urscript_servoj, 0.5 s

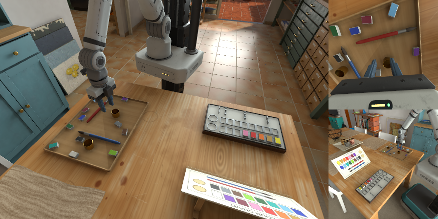R joints -3 33 116 0 31 -89, 530 28 66, 0 0 -100, -100 -3 0, 38. Torso joints 454. Camera 866 519 574, -62 -36 -70, -52 86 1
servoj([-0.0579, 0.5687, 2.0255, 0.0070, 0.5484, -1.5507])
rq_move(166)
set_torso([0.454])

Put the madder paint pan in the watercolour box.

servoj([0.1461, 0.6519, 1.8886, -0.0042, 0.5987, -1.7037])
